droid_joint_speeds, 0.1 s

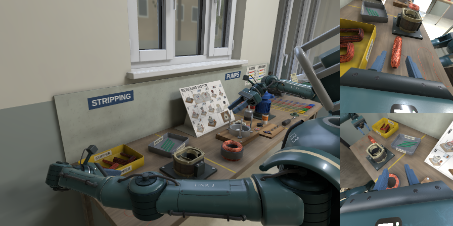R joints 116 77 -96 117 -63 53 -17, 459 -215 221, 46 65 -61, 82 -57 0, 44. L joints 81 40 -85 23 147 -107 73, 556 342 66, -8 -89 -45, -100 9 0, 54. Torso joints 259. Base. Camera -12 642 521, 69 -65 -32, -69 -73 0

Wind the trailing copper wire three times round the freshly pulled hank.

[0.00, 0.00, 0.00, 0.00, 0.00, 0.00, 0.00, 0.60, -0.03, -0.04, 0.01, -0.06, -0.01, 0.00, -0.04, 0.51, 0.000, 0.000, 0.000, 0.00]
